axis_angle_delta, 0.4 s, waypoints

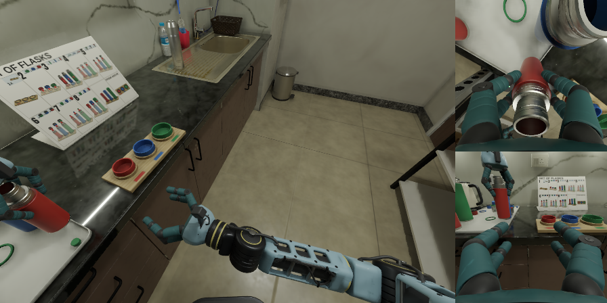R 339 153 937, 43 90 0, 90 -43 0, 69, tips 19 -42 131, 19 43 132, -19 42 131, -19 -43 132. L 329 432 999, 0 0 -100, 98 18 0, 29, tips 19 23 130, 19 -22 130, -19 -29 131, -19 30 131. Base. Camera 130 0 1367, 68 -2 -74, -3 -100 0

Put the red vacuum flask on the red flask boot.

right position: 0.0 0.0 0.0; gripper: 6.9; thumb: 0.0 0.0 0.0; index: 0.0 0.0 0.0; middle: 0.0 0.1 0.0; ring: 0.0 0.0 0.0
left position: 13.5 -7.6 2.8; rotation: -0.22 -0.28 -0.93 0.6; gripper: 1.4; thumb: -0.1 -1.7 -0.6; index: 0.0 2.5 -1.0; middle: 0.0 3.2 -1.2; ring: 0.0 -2.9 -1.0
base: 0.0 0.0 0.0
